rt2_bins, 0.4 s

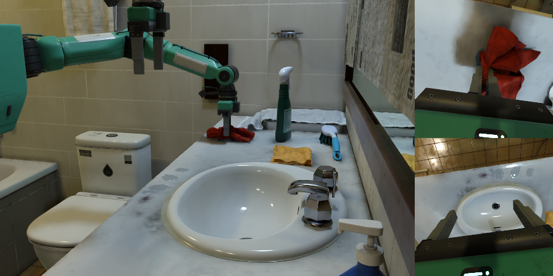R 603 -41 1114, 0 0 -100, 0 100 0, 110. L 677 542 832, 0 -1 -100, 5 100 -1, 8. Camera 920 -889 1181, -21 95 -25, 98 22 0

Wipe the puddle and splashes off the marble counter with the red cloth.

0 128 128 128 128 128 128 0 126 102 126 128 128 128 245
